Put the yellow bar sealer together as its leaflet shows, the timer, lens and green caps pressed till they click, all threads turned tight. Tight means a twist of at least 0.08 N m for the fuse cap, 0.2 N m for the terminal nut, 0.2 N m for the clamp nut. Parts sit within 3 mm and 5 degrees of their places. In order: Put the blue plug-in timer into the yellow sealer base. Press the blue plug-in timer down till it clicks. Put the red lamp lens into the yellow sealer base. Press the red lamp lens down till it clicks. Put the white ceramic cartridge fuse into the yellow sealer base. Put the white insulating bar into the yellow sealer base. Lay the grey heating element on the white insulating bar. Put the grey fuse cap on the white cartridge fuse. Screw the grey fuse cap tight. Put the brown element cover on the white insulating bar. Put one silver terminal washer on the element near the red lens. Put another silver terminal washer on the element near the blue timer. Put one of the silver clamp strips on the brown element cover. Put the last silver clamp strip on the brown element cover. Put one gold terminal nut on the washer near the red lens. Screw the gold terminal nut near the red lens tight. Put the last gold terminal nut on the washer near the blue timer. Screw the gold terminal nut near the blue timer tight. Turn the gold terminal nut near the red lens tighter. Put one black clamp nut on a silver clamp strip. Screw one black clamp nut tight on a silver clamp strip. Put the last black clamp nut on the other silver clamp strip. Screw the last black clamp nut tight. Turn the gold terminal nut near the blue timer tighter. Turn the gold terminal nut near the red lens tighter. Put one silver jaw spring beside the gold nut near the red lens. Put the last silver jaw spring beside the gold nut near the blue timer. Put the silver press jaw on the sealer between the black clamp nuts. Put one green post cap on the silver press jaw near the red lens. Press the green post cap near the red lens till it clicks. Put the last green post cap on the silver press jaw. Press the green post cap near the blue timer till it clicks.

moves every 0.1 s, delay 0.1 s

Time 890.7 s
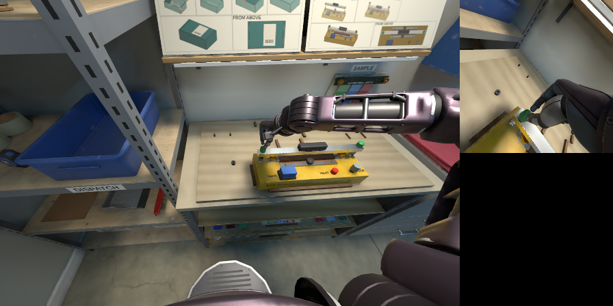C549 R531591339500600500468500595000t513531605i514545606m506537562r491533556l482533550e596531284

R499503499500500499500t500504499i500496499
R499504500t501507497i501492497m500500499r500501498l500500499
R499504500t500506498i501493498m500500497r500500497l501500498
R499503499t501505498i501495498
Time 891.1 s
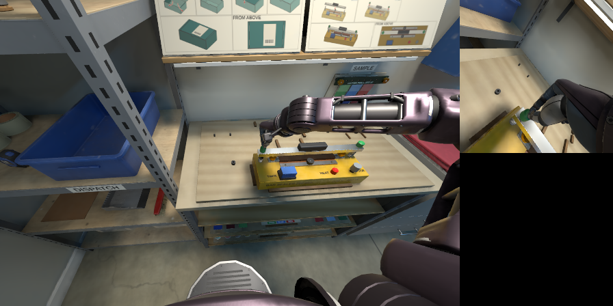C549 R531592339501600500468500595000t513534604i514542605m506537561r491534555l482533550e595531285

R499503499t501505499m500500497r500500498l501500498
R500503499r500501498l500500498
R499504499t501504499
R500505499m500500499l500501499e500500500
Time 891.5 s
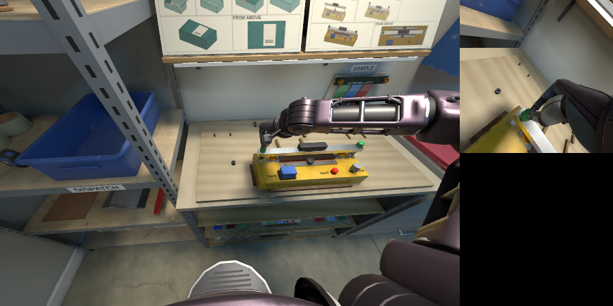C549 R531593339500600500468500595000t513534604i514542605m506537558r492534552l482533547e595532285

R500506499i501496499e500499500
R500507499t501508497i501493497
R500508499r500500499l500500499
R500509499i501492497
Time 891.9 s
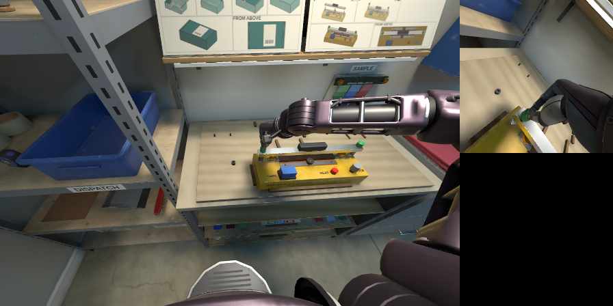C549 R531594339500600501468499595000t512533604i514542605m506537557r492535551l482534546e595531285

R500510499m500500499
R500511499
R501512500
R501513500
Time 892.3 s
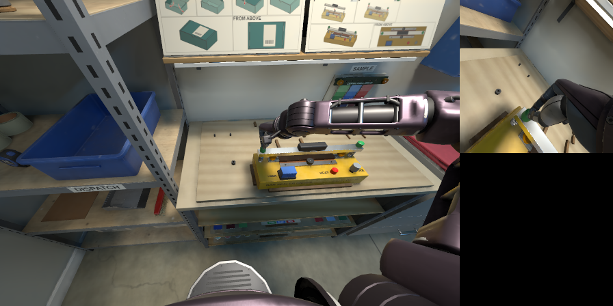C549 R531594339500600501468499595000t512533604i514542605m506537556r492534551l482534546e595531286

R499501501500500500500
R500501500499500500500
hold
R499501499499500499500
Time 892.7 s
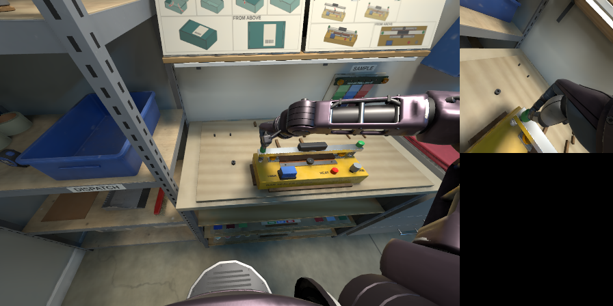C549 R531594339500600501468499595000t512533604i514541605m506537556r492534551l482534546e595531285

hold
hold
R500498498499500500500i501493498
R500495498t501500500i500502500m500500501r500500501l501500501
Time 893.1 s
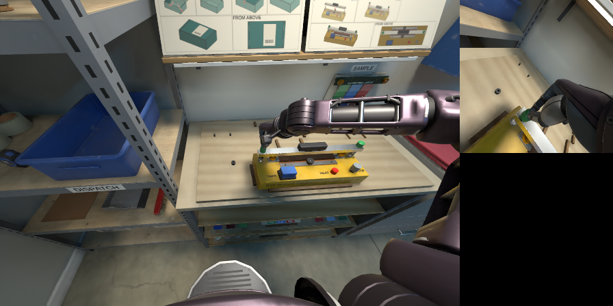C549 R531594339500600500468500595000t512533604i514541605m506537556r492534551l482534546e595531285

R500490499t500483501i498519502m500500504r500500502l500500501
R499485498t501471501i498533501m499500505r500499504l500500503
R499479494t500472500i498533500m499500505r500499504
R499476486
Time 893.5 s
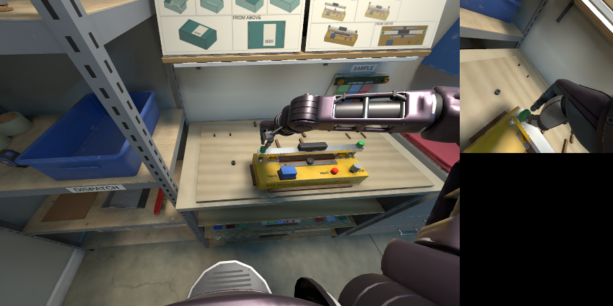C549 R531589338500600500468500595022t513515606i512562608m505536560r492534553l482534548e596529283

R501478474i500509498l500500501
R502482464e512493480
R502488464499500500500l501499501
R501492471
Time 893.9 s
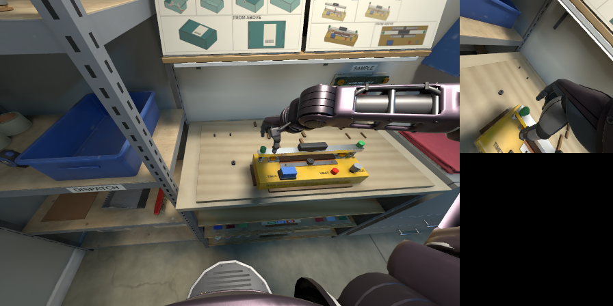C549 R532581328500600500468500595041t512502605i512576605m505537562r492533555l482534549e600526276

R499497483
R499499493
hold
hold
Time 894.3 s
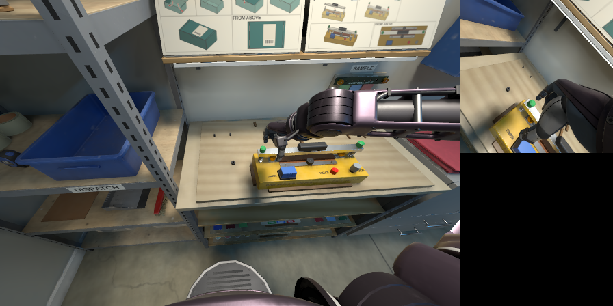C549 R532580322500600499468501595042t512502605i512576605m505537562r492533555l482533550e601526274

hold
hold
hold
hold
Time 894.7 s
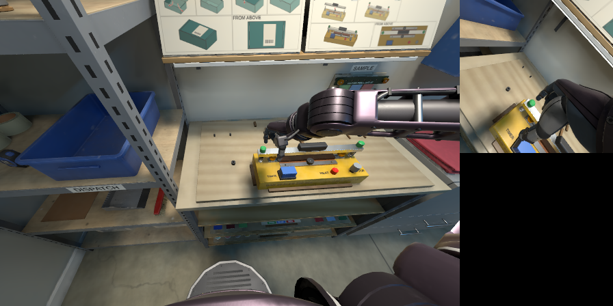C549 R532580322500600499468501595042t512502605i512576605m505537562r492533555l482533550e601526274

hold
hold
hold
hold
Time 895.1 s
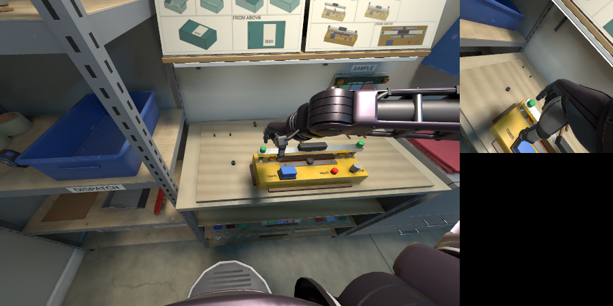C549 R532580322500600499468501595042t512502605i512576605m505537562r492533555l482533550e601526274

done
